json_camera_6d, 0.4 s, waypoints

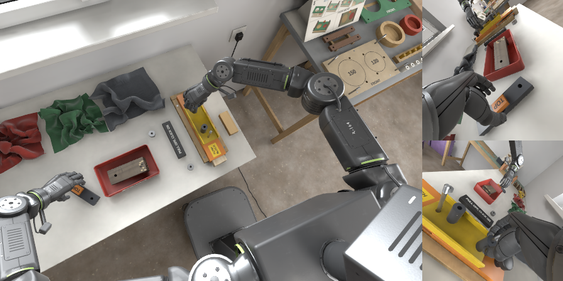R -61 -129 842, -18 27 95, -86 43 -28, 17, tips 13 23 104, 18 53 105, 4 52 105, -11 47 102, -23 48 92. L -461 166 745, -15 27 95, -59 75 -31, 48, tips 13 -9 104, 18 -69 105, 3 -70 105, -10 -70 102, -23 -72 92. Base. Camera 866, 15 -27 -95
{"right": {"position": [-0.061, -0.129, 0.842], "rotation": [0.487, 0.861, -0.150, -0.855, 0.434, -0.282], "gripper": 0.017, "thumb": [0.013, 0.023, 0.104], "index": [0.018, 0.053, 0.105], "middle": [0.004, 0.052, 0.105], "ring": [-0.011, 0.047, 0.102], "little": [-0.023, 0.048, 0.092]}, "left": {"position": [-0.461, 0.166, 0.745], "rotation": [0.792, 0.608, -0.049, -0.591, 0.746, -0.306], "gripper": 0.048, "thumb": [0.013, -0.009, 0.104], "index": [0.018, -0.069, 0.105], "middle": [0.003, -0.070, 0.105], "ring": [-0.010, -0.070, 0.102], "little": [-0.023, -0.072, 0.092]}, "base": [0.000, 0.000, 0.000]}

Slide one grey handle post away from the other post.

{"right": {"position": [-0.062, -0.128, 0.843], "rotation": [0.488, 0.859, -0.156, -0.856, 0.436, -0.279], "gripper": 0.023, "thumb": [0.012, 0.019, 0.104], "index": [0.018, 0.056, 0.105], "middle": [0.004, 0.056, 0.105], "ring": [-0.011, 0.051, 0.102], "little": [-0.023, 0.052, 0.092]}, "left": {"position": [-0.461, 0.165, 0.745], "rotation": [0.792, 0.609, -0.047, -0.591, 0.746, -0.307], "gripper": 0.048, "thumb": [0.014, -0.009, 0.104], "index": [0.018, -0.068, 0.105], "middle": [0.003, -0.070, 0.105], "ring": [-0.010, -0.070, 0.102], "little": [-0.023, -0.072, 0.092]}, "base": [0.000, 0.000, -0.001]}
